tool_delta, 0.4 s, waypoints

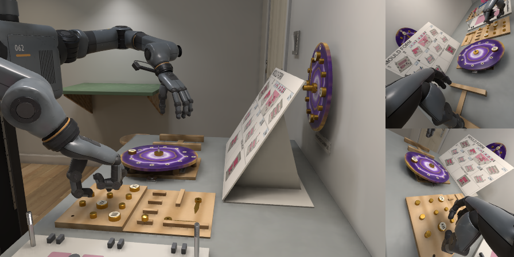R -183 282 575, 0 100 0, 89 0 46, 14, tips 17 25 108, 26 67 109, 6 44 75, -13 40 66. L -72 212 1061, 0 100 0, -68 0 74, 82, tips 17 3 124, 28 -96 124, 6 -96 125, -17 -96 121. Base. Camera 313, 0 25 97, 100 0 0

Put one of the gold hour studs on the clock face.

R470482518500500495501t500499500i500500500m500500499r500500500 L500500500t500499500i500500500m500500500r500500500 B500500500
